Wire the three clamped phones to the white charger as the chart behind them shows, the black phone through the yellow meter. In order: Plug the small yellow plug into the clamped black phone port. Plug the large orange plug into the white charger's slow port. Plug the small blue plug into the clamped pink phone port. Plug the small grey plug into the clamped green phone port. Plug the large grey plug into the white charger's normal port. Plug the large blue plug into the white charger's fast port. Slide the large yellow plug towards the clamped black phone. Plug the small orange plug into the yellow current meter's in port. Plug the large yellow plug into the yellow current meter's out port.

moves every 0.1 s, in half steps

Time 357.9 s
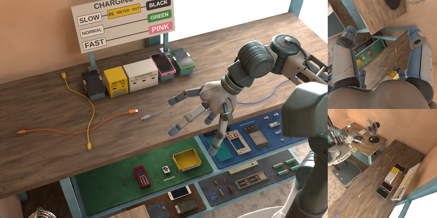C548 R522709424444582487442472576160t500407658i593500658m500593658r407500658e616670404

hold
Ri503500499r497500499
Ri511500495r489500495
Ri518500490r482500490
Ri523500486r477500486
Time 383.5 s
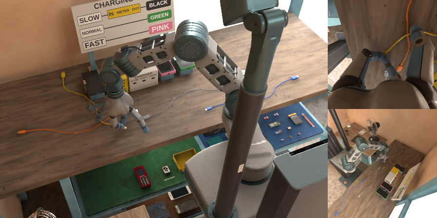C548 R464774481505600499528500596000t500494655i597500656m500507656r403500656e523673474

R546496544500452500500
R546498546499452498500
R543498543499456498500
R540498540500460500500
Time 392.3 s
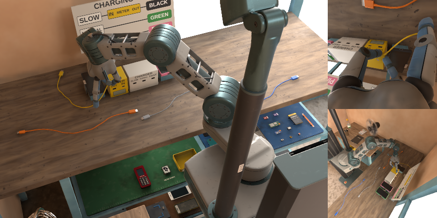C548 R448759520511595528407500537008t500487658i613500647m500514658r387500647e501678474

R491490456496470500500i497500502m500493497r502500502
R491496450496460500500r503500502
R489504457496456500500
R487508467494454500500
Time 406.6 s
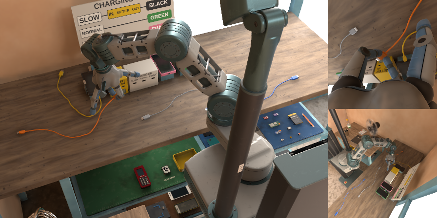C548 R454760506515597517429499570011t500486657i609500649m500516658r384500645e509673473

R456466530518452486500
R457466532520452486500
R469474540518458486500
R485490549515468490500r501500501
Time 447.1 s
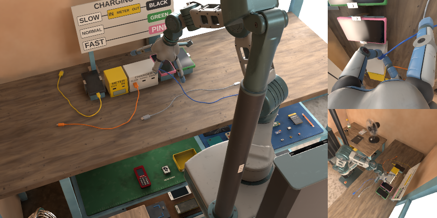C548 R496759541471595513461501408009t500486658i613500647m500514658r386500647e561664490

R522488485497516499500i499500500r497500498
R535486475500530500500i499500501r498500498
R542492470500540500500i498500501r501500501
R537502474497546499500i497500502
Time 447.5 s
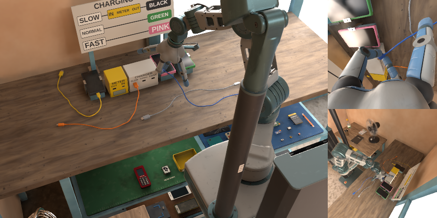C548 R502757537474595517444500417008t500486657i612500648m500514658r384500645e566661484

R531510486497548499500i499500500r503500502
R525512492497548499500i498500501r500500499
R521514494497548499500
R520516496499548496500r503500502e495504498
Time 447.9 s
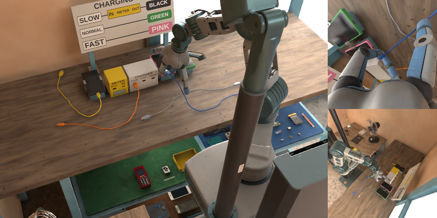C548 R508759535481596523419498441008t500486657i610500649m500514658r386500646e567659480

R517520500499544496500e490506502
R512530504499532498500
R503544512500520500500
R496540517
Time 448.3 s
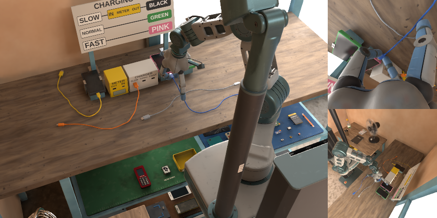C548 R511766536489596526407499463008t500486657i609500649m500514658r390500649e563661482

R496526517500502500500
R495512509
R497504503
hold
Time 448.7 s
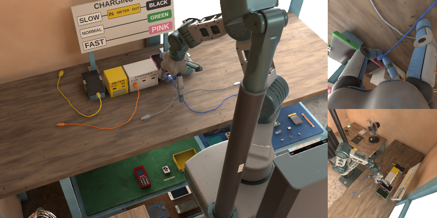C548 R510769538489596526407499464008t500486657i609500649m500514658r390500649e561663485

hold
hold
hold
R501498504493500498500
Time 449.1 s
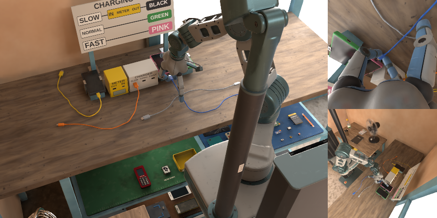C548 R510769538489596526407499464008t500486657i609500649m500514658r390500649e561663485

R502494510490500496500
R501496513491500495500
R497498508
R496500506
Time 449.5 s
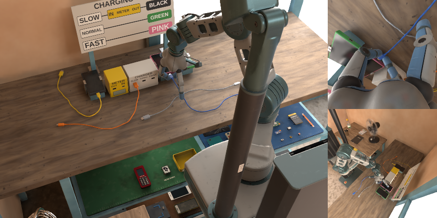C548 R510769540492597521407500464008t500486657i609500649m500514658r390500649e559664487

R498502505
R497504503
R496502501
R496502501
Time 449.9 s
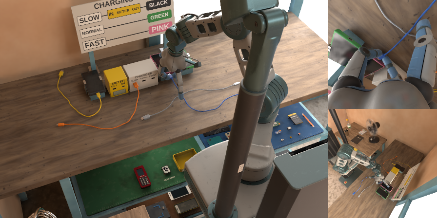C548 R509769541492597521407500464008t500486657i609500649m500514658r390500649e559664488

R497502503
hold
hold
hold
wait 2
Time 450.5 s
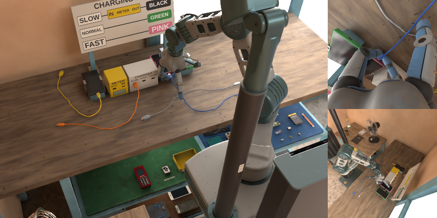C548 R509769541492597521407500464008t500486658i609500649m500514657r390500649e558664488

R500500504t500510495i501500500m500486492
Rt500518489i499500500m500474483r501500501
Rt500525484i496500503m500465474r504500502
R500500504i495500503r505500503
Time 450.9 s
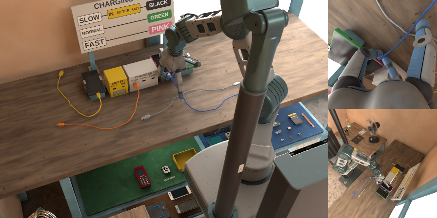C548 R509769541492597521407500464006t500488656i608500651m500513657r392500650e558664488

Ri493500504m500465474r505500503
Ri495500503r506500503
Ri495500502r506500503
Ri496500502
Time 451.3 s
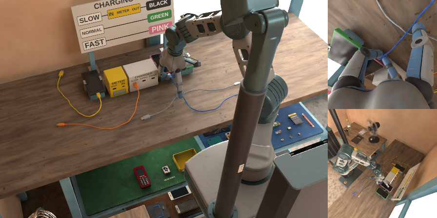C548 R509769541492598521407500464006t500488656i601500654m500513657r399500654e558665488

Rr505500502
Ri497500501
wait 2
R500500504
R498500507
R499502509
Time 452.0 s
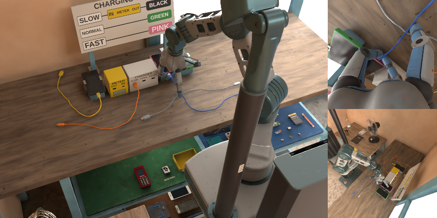C548 R509769541492598520407500463006t500488656i598500655m500513657r403500656e558665488

R497502510
R497500510
R497498510
hold
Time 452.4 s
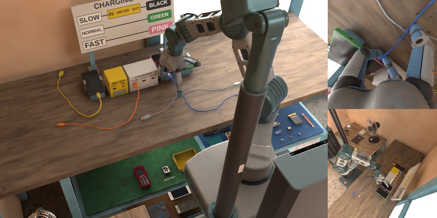C548 R509770541492598520407500463006t500488656i598500655m500513657r403500656e558665489

R497500510
hold
hold
R496498512
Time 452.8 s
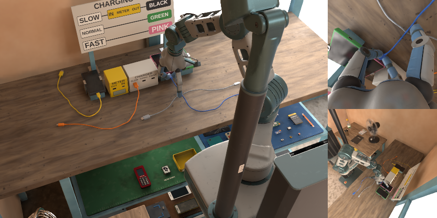C548 R509770542492598520407500463006t500488656i598500655m500513657r403500656e558665489

hold
R495498515
R496498517
R495498519
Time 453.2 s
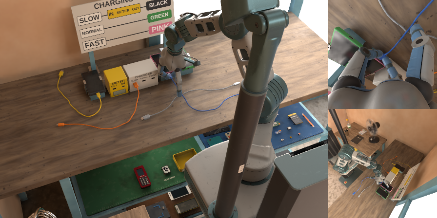C548 R509769542492598520407500463006t500488656i598500655m500513657r403500656e557665489

R494498522
hold
R495498519
R495500519
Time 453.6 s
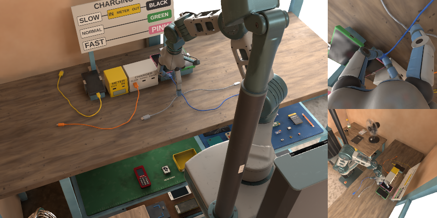C548 R508769543492598520407500463005t500488656i598500655m500513657r403500656e557665490

R495500519
hold
hold
R498500505
R501500497t500522485
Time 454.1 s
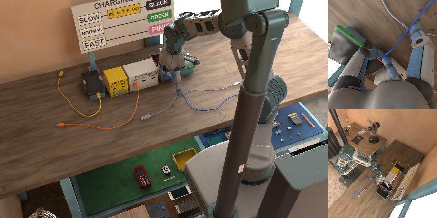C548 R508769543492598520407500463005t500488656i598500655m500513657r403500656e557665490

R500500496t500516490i507500497m500473482r493500497
Rt500504497i514500492m500490494r485500492
R499500498t500495501i519500488m500503500r480500488
Rt500495501m500505500r486500491
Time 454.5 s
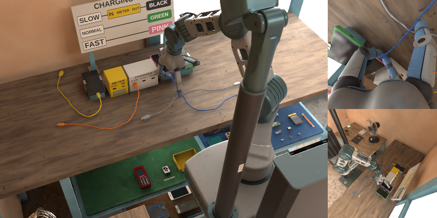C548 R508769543492597521407500464009t500486656i609500649m500514657r390500649e557665489

Rt500495501i511500492r486500489
Ri507500495m500503501
Rt500499500i506500496
R501488497t500501500i505500496
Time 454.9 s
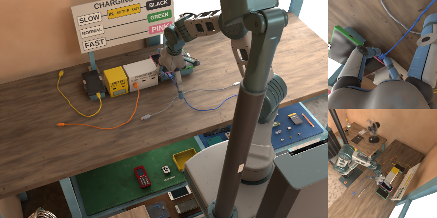C548 R508769543492597521407500464018t500481657i621500641m500518658r377500639e557665489

R504468490497500499500
R515450477498502501500t500498500m500502500
R530440462499510503500
R557452460500528506500
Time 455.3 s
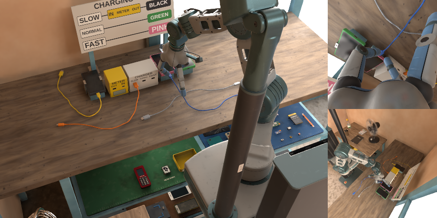C548 R511760538491597521406499466020t500481657i624500638m500519658r377500639e564661483

R583478471503550512500
R599500484503564518500
R606508490504570520500
R606508490500570517500
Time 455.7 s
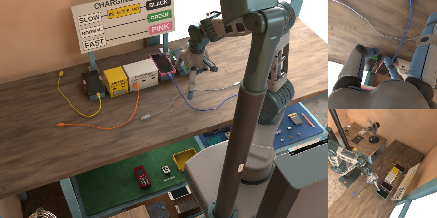C548 R530758534490596527401488507021t500480657i624500638m500520658r376500638e579657474

R606508490494570511500
R603508494488570507500
R601506494479570502500
R597506494474568500500
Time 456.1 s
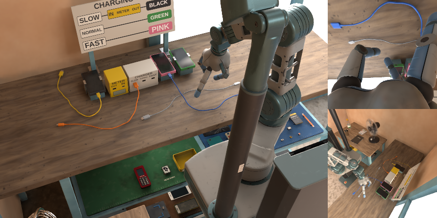C548 R552760533497597523418484555021t500480657i624500638m500520658r376500638e588656469

R595506495473566498500
R587510498475560497500
R572514504480550497500
R550522508487532499500
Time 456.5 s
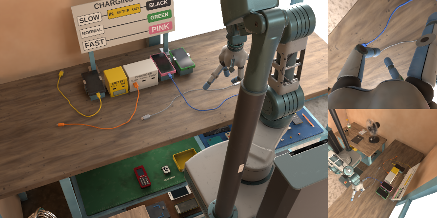C548 R570762532504600505449498586021t500480657i624500638m500520658r376500638e590657473

R527528515494514500500e504510533
R511524513
hold
hold
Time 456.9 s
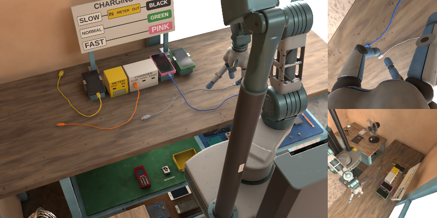C548 R574766534504600502455500589021t500480657i624500638m500520658r376500638e590658478

hold
hold
hold
R504512511
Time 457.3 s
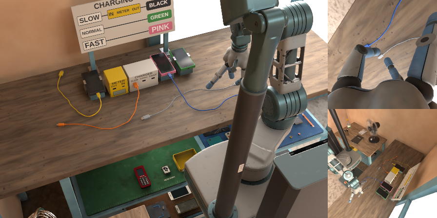C548 R574766534504600502455500589021t500480657i624500638m500520658r376500638e590658478

R510522520
R513530527
R515532526501500497500
R515534526
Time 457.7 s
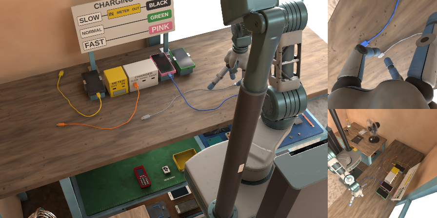C548 R577773539505600502455500589021t500480657i624500638m500520658r376500638e589661484

R511534523
R507530517
R503522507
R501512502
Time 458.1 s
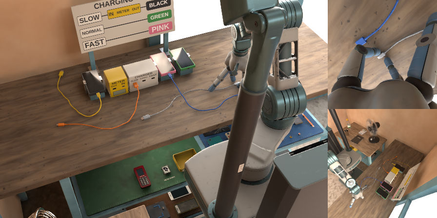C548 R578778542505600502455500589021t500480657i624500638m500520657r376500638e588663490

hold
Rm500501500
hold
Rm500502500
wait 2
R502498499
R500496500t500504501m500497501
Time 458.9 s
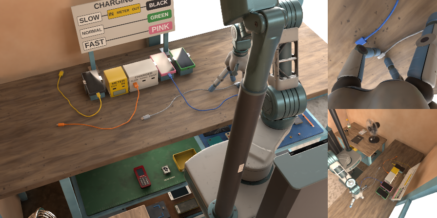C548 R578778542505600503455500589022t500480657i624500638m500521657r376500638e588663490

R500496500
Rt500505500m500495500
Rt500506500m500494500
Rt500506500m500494500
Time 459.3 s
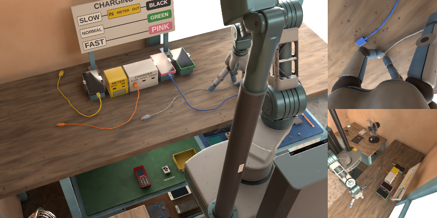C548 R578778542505600503455500589009t500487658i624500638m500515658r376500638e588663490

Rt500506500m500495500
Rm500494500
Rt500506496i499500500m500491495r500500501
Ri498500502r503500502
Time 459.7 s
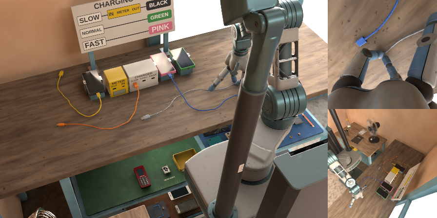C548 R578777542505600503455500589000t500492657i623500639m500511657r376500639e588663490

Rt500507497i497500503m500490495r504500504
Rt500505499i495500504m500492497r504500504
Rt500506498i496500503m500492496r504500503
Rt500506497i497500502m500490495r502500502
Rt500506496i496500503m500489494
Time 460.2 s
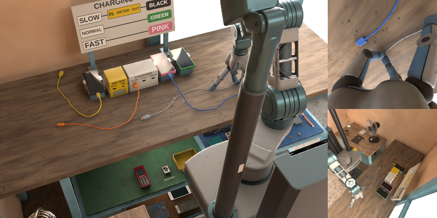C548 R578777542505600503455500589000t500494656i618500643m500509657r382500643e588663490

Rt500507496m500488493r503500502
Rt500508496i496500503m500487493r501500501
Rm500486492r501500501
Rt500509495i498500502m500485491r502500502
Rt500510494i498500502m500484490r501500500
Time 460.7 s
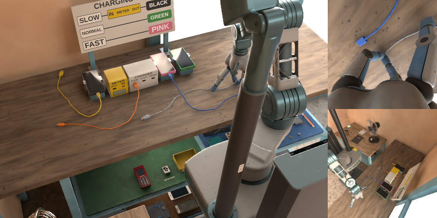C548 R578777542505600503455500589000t500494656i614500646m500508656r383500645e588663490

Ri498500502m500483489
Rt500511493m500482488
Rt500512493m500481488
Rt500513492i501500499m500480487
Rm500479486
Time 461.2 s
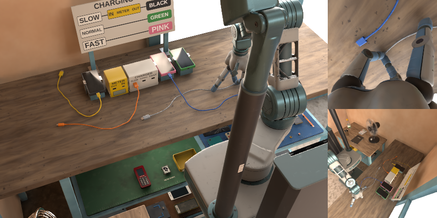C548 R578777542505600503455500589000t500495656i613500648m500508656r384500645e588663490

Rt500514491i501500499m500478485
Rt500515491i498500501m500477485r501500501
Rt500515490i496500502m500476483
Rt500516490i496500503m500475483
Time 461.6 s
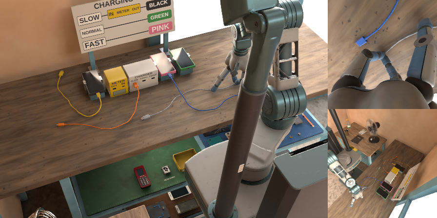C548 R578777542505600503455500589000t500495656i611500648m500508656r385500646e588663490

R500502500t500517489i496500503m500474482r501500501
Ri496500502m500473481
Rt500518488i498500501m500472480r501500501
Rt500519487i498500501m500471478r501500501
Ri498500501m500470478
R500500500t500520486m500469476r501500501
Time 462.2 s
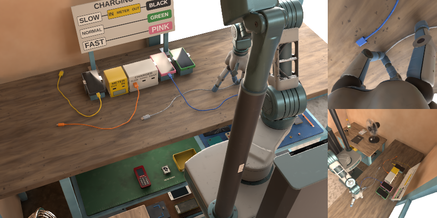C548 R578777542505600503455500589000t500495656i606500651m500508656r386500647e588663490

R501486497500502500500t500521485i497500502m500468475
R504474494500506500500m500467474r501500501
R519476482500516500500t500522484i498500501m500466473r501500501
R531488470500526500500i498500501m500466472
